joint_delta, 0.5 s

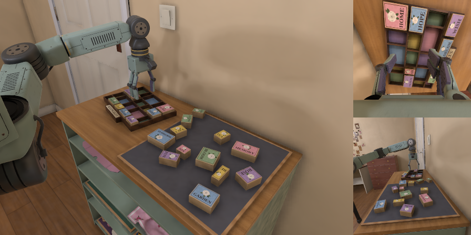R joints -56 101 81 87 79 99 75, 769 104 89, 1 0 -100, -95 32 -1, 75. Torso joints 578. Base. Camera 107 -429 494, 73 42 -53, 50 -87 0

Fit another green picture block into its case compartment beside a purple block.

R544514486648456475235500 B500500500
